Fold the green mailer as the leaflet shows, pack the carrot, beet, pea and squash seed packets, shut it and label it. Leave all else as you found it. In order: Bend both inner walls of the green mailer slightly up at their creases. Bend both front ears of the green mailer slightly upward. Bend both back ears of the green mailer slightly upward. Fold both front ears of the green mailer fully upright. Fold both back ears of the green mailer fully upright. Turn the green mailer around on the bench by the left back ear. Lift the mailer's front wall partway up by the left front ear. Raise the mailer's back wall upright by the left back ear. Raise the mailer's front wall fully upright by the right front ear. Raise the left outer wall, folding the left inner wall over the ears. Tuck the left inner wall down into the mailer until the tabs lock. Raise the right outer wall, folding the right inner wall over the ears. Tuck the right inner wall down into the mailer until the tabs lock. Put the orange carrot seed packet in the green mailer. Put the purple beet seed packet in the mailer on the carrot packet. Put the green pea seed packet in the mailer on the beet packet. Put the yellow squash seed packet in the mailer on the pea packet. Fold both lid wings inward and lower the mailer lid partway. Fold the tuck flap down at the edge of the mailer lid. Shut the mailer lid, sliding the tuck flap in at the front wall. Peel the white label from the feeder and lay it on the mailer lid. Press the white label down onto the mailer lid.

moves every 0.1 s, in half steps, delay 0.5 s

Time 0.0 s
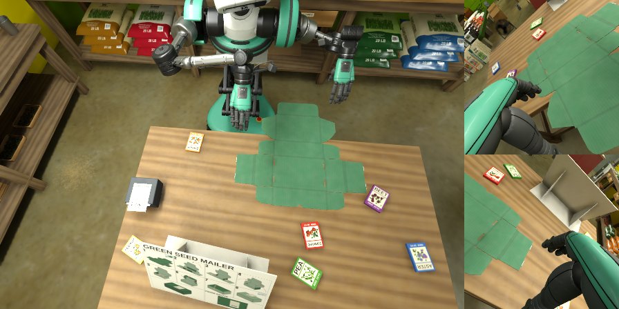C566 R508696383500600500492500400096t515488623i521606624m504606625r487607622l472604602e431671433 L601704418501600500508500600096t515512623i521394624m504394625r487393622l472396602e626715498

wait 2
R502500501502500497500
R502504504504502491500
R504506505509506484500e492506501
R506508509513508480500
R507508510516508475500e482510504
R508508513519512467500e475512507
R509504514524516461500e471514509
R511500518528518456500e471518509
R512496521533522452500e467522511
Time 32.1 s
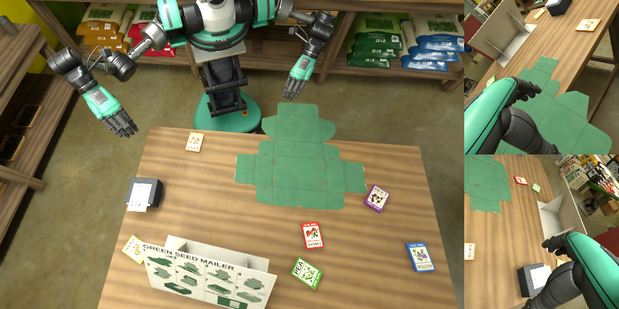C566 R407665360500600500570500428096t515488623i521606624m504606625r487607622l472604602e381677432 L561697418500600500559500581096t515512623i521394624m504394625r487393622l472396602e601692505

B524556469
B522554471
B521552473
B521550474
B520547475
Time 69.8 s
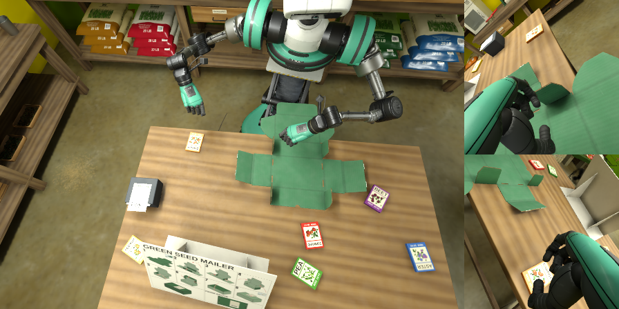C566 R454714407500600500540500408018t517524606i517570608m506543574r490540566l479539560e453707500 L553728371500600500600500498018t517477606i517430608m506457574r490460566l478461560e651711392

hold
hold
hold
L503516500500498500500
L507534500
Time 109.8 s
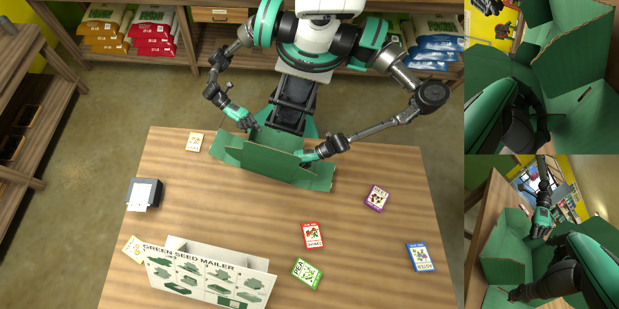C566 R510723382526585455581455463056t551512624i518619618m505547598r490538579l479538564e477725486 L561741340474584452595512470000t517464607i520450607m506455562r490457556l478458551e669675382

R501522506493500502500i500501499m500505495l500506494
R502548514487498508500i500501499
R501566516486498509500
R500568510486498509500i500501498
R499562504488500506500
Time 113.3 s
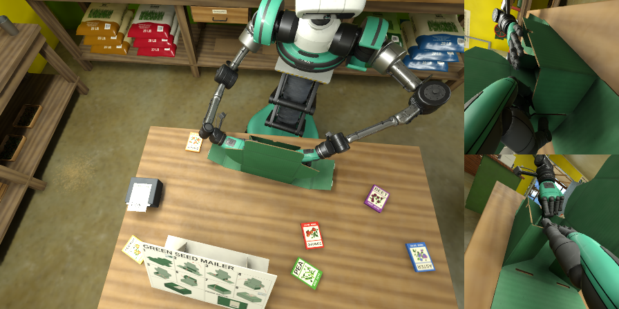C566 R511749366548587489577452458028t555604574i526641600m504653602r483645597l460624584e486725458 L561742341475584452595511470000t518465608i520450607m506455562r490457556l478458551e669675382

R503534502t500499503 L506438509503498500500t499508501i498489501m500500507r500501503l501502505
Rt500498504l499491510 L525442503515490506500t499504500m500499507r500502507l500501504
Rt501497504 L550448497530478513500t499506500i499492500m500500506r500500504l500501503
Rt500498504 L570458492542470517500t498510500i499488500m500501505r500500504l500500502
Rt500498503l500491509 L580466490549468519500t497515507i498484502m500501504r500500502
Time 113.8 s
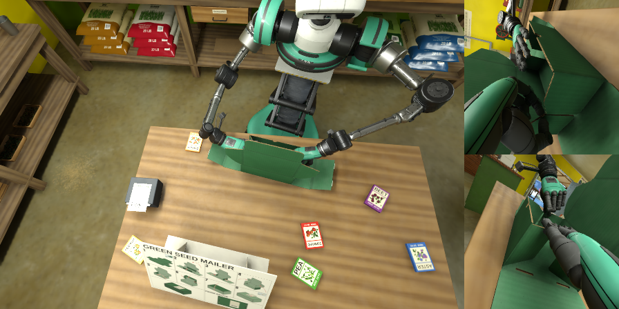C566 R511749366548587488577452458028t555604574i526641600m504653602r483645597l460625583e486725458 L562736342474584452595512470002t518468607i519446607m506455562r490457556l478458551e670673383

Rt500498503 L578472488547468517500t497515513i498486509r500500502l500500502
Rt501498502 L570476487542470517500t499509511
Rt500498503l499493508 L544484491529480511500t499504504i499494507r500500502l500500502
Rl499492508 L518496493t500500499r500501501
Rl499492508 L501502496503498500500r500501501l501500501
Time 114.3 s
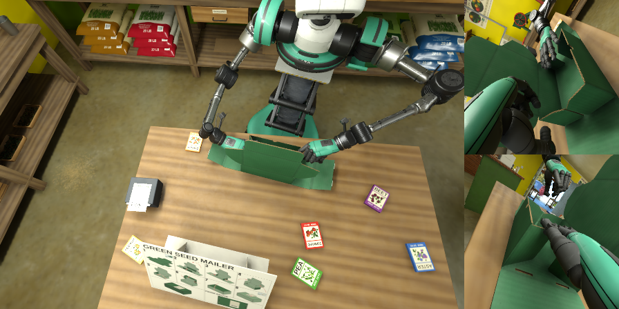C566 R511749366548587487577452458028t556604575i526641600m504653602r483645597l460624584e486725458 L573721344472590468596526490023t516481608i517429608m507456572r490459563l478460556e681671391

Rt500499502 Lt501500499
Rl499493507
Ll500501501
Rl499494506
R502536504t501498502 L496504495
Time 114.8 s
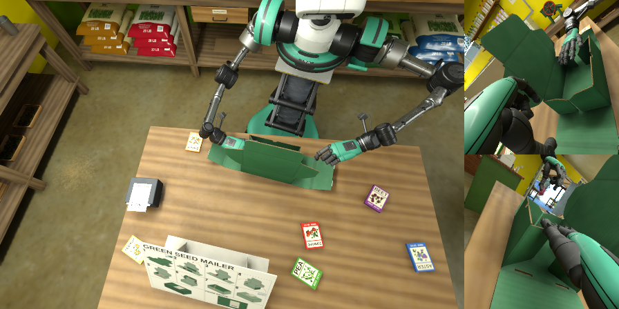C566 R511749365548587487577452458029t555604575i526641600m504653602r483645597l460622586e486725458 L586717343467593486592535515041t514492618i515415618m507456574r490459566l478460559e690674401

L494504491
Rt500498502 L494506491
hold
Rt499499503l499494507 L498502496
Rt503497503
hold
Rt501498503l499493507
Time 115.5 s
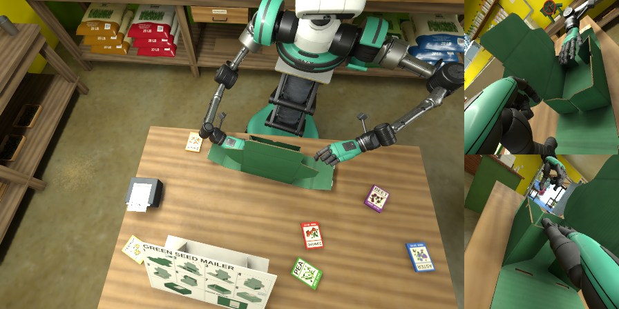C566 R511749366548587488577452458028t555604574i526641600m504653602r483645597l460622586e486725458 L586717343467593486592535515041t515492617i515415618m507456574r490460566l478461560e690674400

Rt500499503 Lt500501501i501498501m500500502
Rt501498503l499493507 Lt501506504i502492505m499499516r500502507l501500502
Rt500498503l499493508 Lt501513506i504485506m498484537r499495532l502504516
Rt500498504l499492508 Lt499517505i505483504m498453547r496466553l498486541
Rl499492509 Lt501513502i505491502m499441534r498441548l493452545
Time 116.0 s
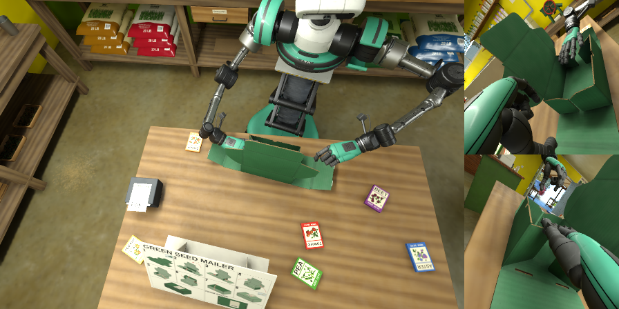C566 R511749365547587487577452458029t556604574i526641600m504653602r483645597l460624583e486725459 L586717343467593486592535515041t515492617i515415618m507456574r490460566l478461560e690674400

Lt500508500i503497501m500459515r499443525l491436527
Rt501497504 Lt500503499i501498500m500479501r500468505
Rt501497503 Lm500491500r500484498l499474493
Rt501498503 Lt499498501i500501501m500501500r500495498l501496498
Rt501498502 L490506497502490501500t500493501i500507501m500505500r499500498l501502501
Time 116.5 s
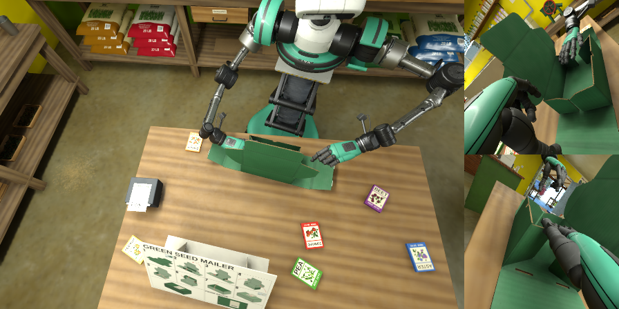C566 R511749366548587488577452458028t556604574i526641600m504653602r483645597l460623585e486725458 L586717343467593486592535515079t515507624i519397624m504430619r489446610l479460590e690674400

L480508500504476505500t500491501i500508501m500504500
L473508503502466507500i500503500m500504500r500504500e502488501
Rl499491509 L472506501502464507500r500504500
Rt500499503 L468506499504466508500i500495498
Rl499492508 L468508493504466508500
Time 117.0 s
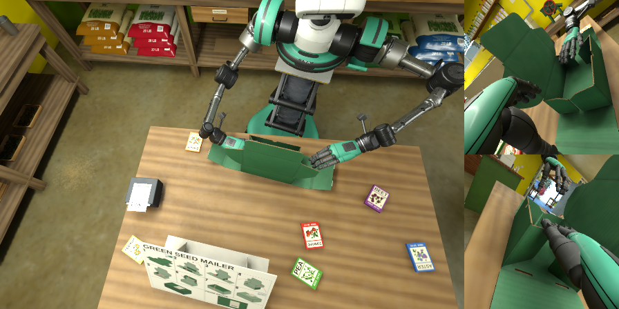C566 R511749365548587487577452458029t555604575i526641600m504653602r483645597l460624584e486725458 L586717343467593486592535515096t515511623i521394624m504396626r488397622l472399604e690674400

Rl499493507 L467508491504466508500r500501500e484516481
Rt501498502 L470504480502470507500e481524479
Rt501498503 L474504461501480506500t500496501i500493498e476518475
Ri500500499l499493507 L477502443t499500500i500492498e473504473
Rl499494506 L479504437t500501500i500496498e467502471
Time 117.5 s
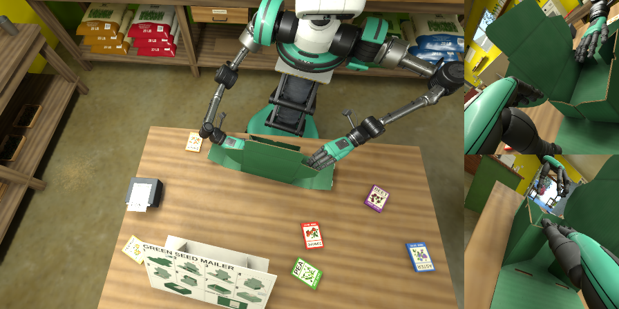C566 R511749365547587487577452458029t555604575i526641600m504653602r483645597l460622586e485726459 L580719343467592479583539540083t515502624i521405627m504403626r487403621l472403606e689672400

Rt500497504 L483502445e477498478
Rt502496504i501504495 L492504467t500501500i500503500
Rt503496504 L498502493t500496500i500507500m500505500r499502500l500504502
Rt504497503 L498496516t500490500i500512500m500511500r499505500l500509503
Rt502497503 L507498528504496501500t500488500m500512500r499508500l500511503
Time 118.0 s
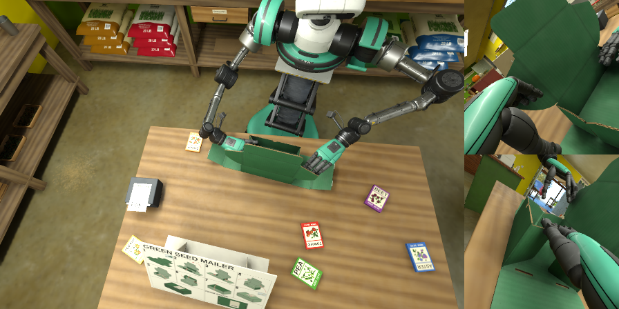C566 R511749366547587487577452458028t556604575i526641600m504653602r483645597l460622586e485725458 L573719336467590473570543557083t515500625i520402627m504404626r488404621l473403606e684675393

Rt503497503i500503496 L533510522516490502500t500489500i501510500m500512500r500512500l500510501
Rt505496503 L557520510526484505500t500489500i501511500m500512500r500512500l500511500
L571526505531480508500t500490500i500512500m500512500r500512500l500512500
Rt506496503 L574528505533478509500t500490500i500512500m500507500r500511500l500506500
Rl498495505 L574528508534478508500t500492500i500505500m500506500r500505500l500506500
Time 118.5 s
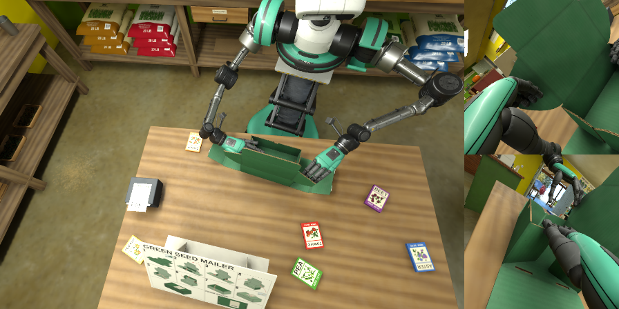C566 R511749365547587488577452458028t553604575i527640601m504653602r483645597l460622586e485726458 L571719332467590473570543557075t515498625i520408626m504408626r487409622l473407608e681675391

Rt504497503 L574526508532480507500t500497500i500505500r500504500
L575526506532480507500t500497500
Rt504496503 L574528505532478507500t500497499i500504499m500502499
L574532505532478507500t500499500i500501500m500501500
L564538505530482507500t500499500
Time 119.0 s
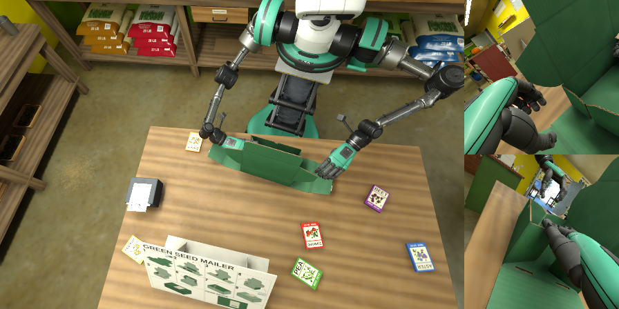C566 R511749365547587488577452458028t554604574i526641601m504653602r483645597l460622586e485726458 L586723337464592487558533575041t515482625i521425626m504426626r487426622l473424609e691676401

Rt503496504l499496505 L539550504519488504500
Rt504496504 L513560502509494502500
Rt502496505 L497562500
L484550501
Rl498494506 L473528503
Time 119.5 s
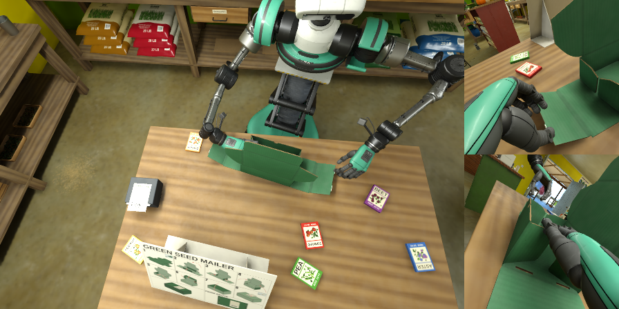C566 R511749365547587488577452458028t555604574i526641601m504653602r483645597l460622586e485726458 L606730340458590507540512591030t515476624i521431625m504430625r487429622l473427609e699676414

Rt502497504 L468512506
Rt501497504l498494506 L472502504
Rt500497504 L476498502
Rl498495506 L478494503
L475496504
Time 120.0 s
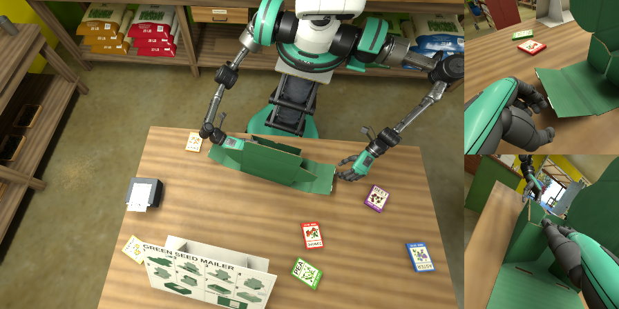C566 R511749365547587488577452458028t555604574i526641601m504653602r483645597l460624584e485726458 L610743342455588512535505594031t515476624i521430626m504430626r487429622l473427609e699677414

Rt501498504 L469500505i500501500
Rt500498504l499493508 L462504507
L457506508e485496474
Rt498499503 L462508507
Rl499491509 L479504502
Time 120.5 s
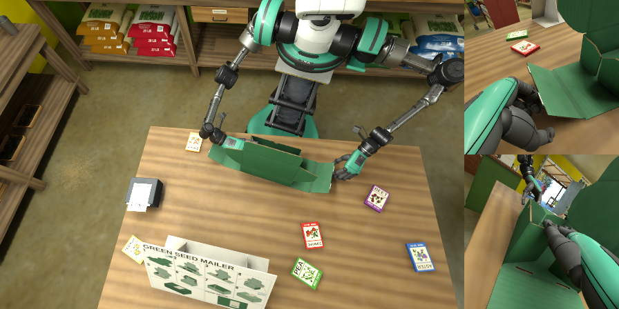C566 R511749365547587488577452458028t551604574i526641601m504653602r483645597l460623585e485726458 L604744344455588512534505594031t515476624i521430626m504430626r487429622l473427609e697678411

L493506500503500500500
Rt499499502l499492508
Rt499499502l499495505
L492502491500504497500i500499499
L475500479499508494500
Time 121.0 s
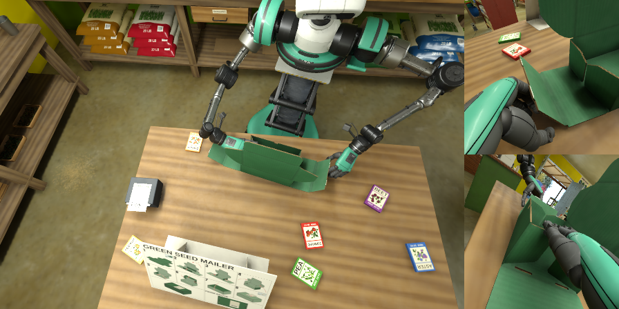C566 R511749365547587487577452458028t550604576i526641601m504653602r483645597l460624583e485725458 L595744346454588512534505594030t515476624i521431626m504430626r487429622l473427609e694677406

Rt500499502l500496505 L465494474496512495500
L468486483496516499500
Rl500495505 L474478498492522504500i501497501
L473474503487532508500
L473474503484540511500t500502500i502492502m500498500r500498500l500498500
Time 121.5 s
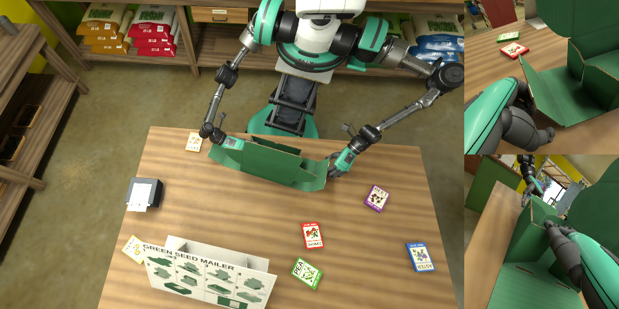C566 R511749366547587488577452458027t549605575i526641600m504653602r483645597l460622586e486725458 L594744346455588513535504594030t515476624i521431625m504430626r487429622l473427609e693678405

Rt499499502l499495506 L476476499482542514500i502493502
L476478499479544515500i502494501
Rl499494507 L477478498478546516500t500504500i502491501m500496500r500496500l500496500e492530494
Rl499493507 L474476498477548521500
Rl499493507 L471478499475550524500t500505500i500492500m500496500r500496500l500496500
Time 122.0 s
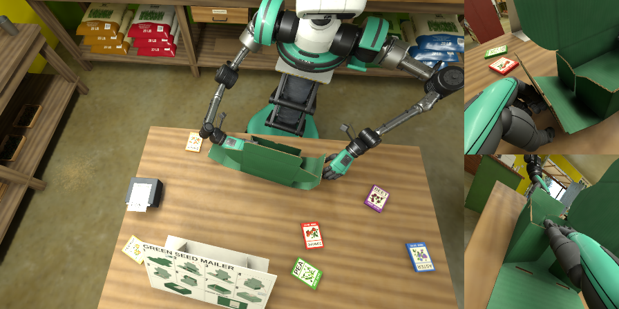C566 R511749366547587488577452458026t550606574i526641600m504653602r483645597l460622585e486725458 L589739344457589514550511586030t515476624i520432624m504430626r487429622l473427609e690677400

Rl499493507 L464478498471554526500t500505500i500493499m500496500r500496500l500496500
L457484498469554525500m500496500r500496500l500496500
Rt500498503l499494507 L451490499467552521500t500505500i500493499m500495500r500495500l500495500e448556466
L448498499468548513500t500504500m500496500r500496500e439558468
Rl498494506 L446504500471542506500t500506500i499491500m500494500r500495500l500497500
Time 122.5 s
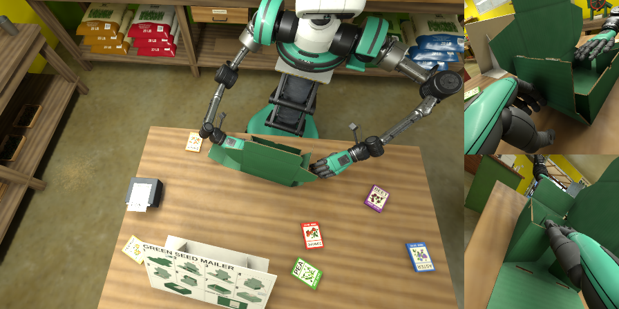C566 R511749366547587488577452458026t549606574i526641600m504653602r483645597l461623585e486725459 L582731345449585517578536551041t515481624i522422626m504426626r487425622l473423609e687684397

Rt499499503 L444508501474536495500t500504500l500497500
L448512503475528487500t500506500i499495500m499491500r500495500l500497500
Rl499495506 L455516504475518479500t500504500i500501500m499491500l500496500
Rt500498502l499494506 L462518501469506475500t500504500m499491500r500496500l500499501
Rt501498502l499495506 L471514499471500479500
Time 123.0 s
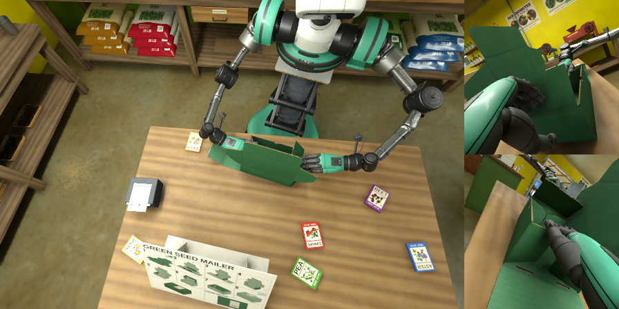C566 R511749365547587488577452458027t549605574i526641600m504653602r483645597l460623585e486725458 L571727345443580519581558498054t515487624i522416625m504420625r487418622l473416609e673696389

Rl500494507 L485508496484498488500l500498500
Rt501499502 L494506495m501501501
Rl500494507 Lm501503501
Rt499499502 Li500501501
Rt499499502 L496510492488500493500m500502500
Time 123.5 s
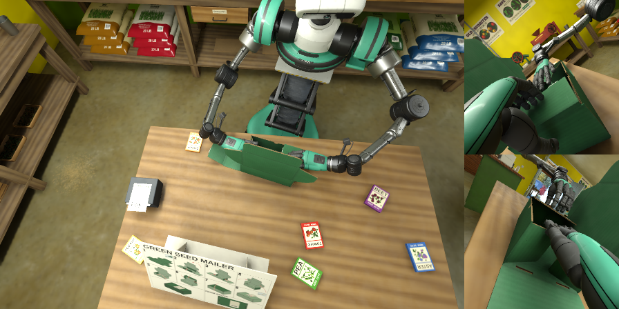C566 R511749366547587488577452458026t549606575i526641600m504653602r483645597l459623584e486725458 L561730346456589509585544472067t515493624i521411625m504411625r487413622l473411609e665694383

Rt500499502 L491518488465498487500m500502500
Rt500499502 L488526486451494486500i499500500m500500499r500501500l500502501e513474500
Rl499493508 L490528487447492488500t501492500i500504500m500501499
R502534504t500499502 L494530488448492493500i500504500r500504500l500505501
R502532504 L497528490452490497500i500505500m500502500r500504500l500504500
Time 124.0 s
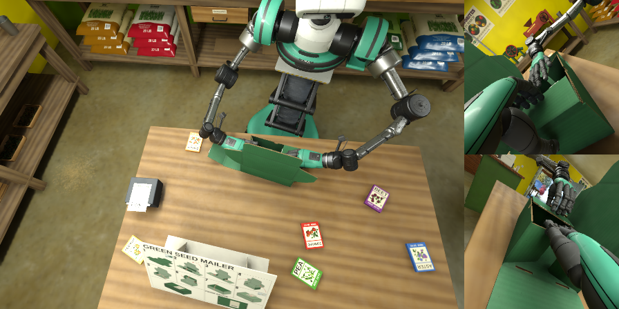C566 R511749366547587487577452458027t550606575i526641600m504653602r483645597l460625583e486725459 L559730346461592502587538470069t515495624i521412625m504410626r487412622l473409609e664693383

R502530504l499492508 L502528491459488505500t500495500i500506500m500503500r500506500l500505500
R502528504t502498502 L508524493468486516500t500496500i500506500m500504500r500505500l500503499
R503526502t502498501l500493507 L511522496479488522500t500496500i500506500m500504500r500505500l500503500
R503524502t503498501l500493507 L514516495492492517500t500496499i500506500m500504500r500504500l499503500
Rt501499501 L510510493500494510500t500496499i500506500m500504500r500504500l499503500
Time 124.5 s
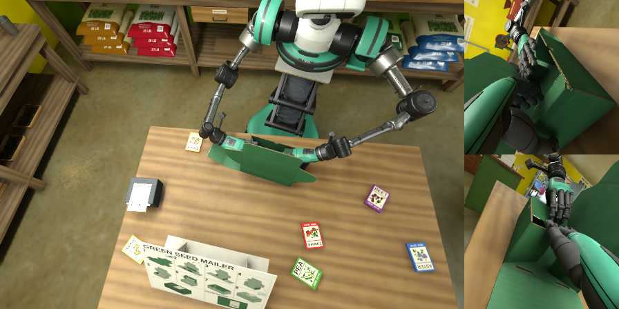C566 R511749366547587487577452458027t550606575i526641600m504653602r483645597l460625583e486725459 L558736342471589464592515464062t515489625i521412625m504412625r487413622l473412610e667688383

R502524504t499499502 L508508493501494508500t500496499i500506499r500503500l500504500
Rt498500502l500495505 L506508495502494507500t500497500i500507500m500503500r500503500l500503500
Rt498500502 L506506495t500495500i500507500m500503500r500503500l500503500
Rt498500501l500496504 L505502494500496500500t500494500i500508500m500504500r500503500l500503500
Rt499499501l499497504 L504502495500494500500t500493499i499508499m500504500r500503500l500503500
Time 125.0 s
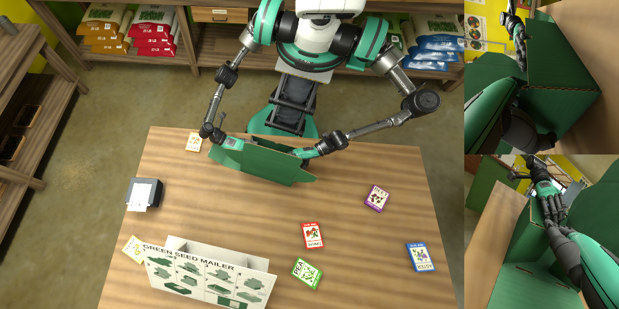C566 R511749366547587489577453458027t551605574i527641600m504653602r483645597l460621587e485725458 L560740340467573441594519471051t516483624i521416625m504417625r487421622l473418609e674691388

Rt500499501i500500499l499497503 Lt500493499i499509499m500505500r500504500l500504500
Rt501499501 L498504499502496501500t500492499i499509499m500505500r500504500l500504500
Rl500495505 L497504498500494503500t500493499i500510499m500505500r500504500l500504500
Rt500500501i500504495 L497508498502494501500t500492498i500510498m500505499r500504500l500504500
Rl499497504 L498510496t501491497i500511498m500505499r500503499l500504500
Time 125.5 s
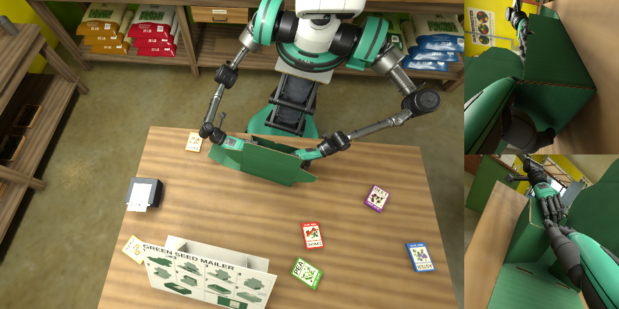C566 R511749366547587489577453458027t551605575i527641600m504653602r483645597l460620587e485725459 L561741339466572440594523476038t516476624i521423626m504422625r487426622l473424609e676694390

Rt500499501 L498512496500498497500t502489497m500505499r500503499
L498516499499500494500t502488497i500510499r501503499l500502500
Rl500495505 L497518498499500492500t503487496i500510498m500504499
Rt498500501l500496505 L497522498500500490500t504486496i500510498m500505499l500502500
Rl500496505 L497524498502500491500t504485495i500510497m500505499
